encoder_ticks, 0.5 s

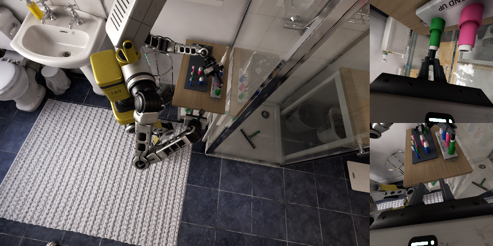R joints -31 31 39 139 -88 81 -47, 288 -247 136, 44 69 -58, 84 -54 0, 39. L joints 44 10 -47 83 -110 55 144, 513 -107 115, 21 -84 -50, 97 24 1, 12. Torso joints 380. Base. Camera 42 -573 973, 18 32 -93, 93 -37 5
1693,2404,2486,3627,1044,2975,1511,39,2550,2164,1517,2987,797,2676,3686,12,380,0,0,2048

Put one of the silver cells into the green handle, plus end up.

1693,2404,2486,3628,1044,2975,1511,39,2536,2160,1514,2967,804,2662,3662,25,380,0,0,2048
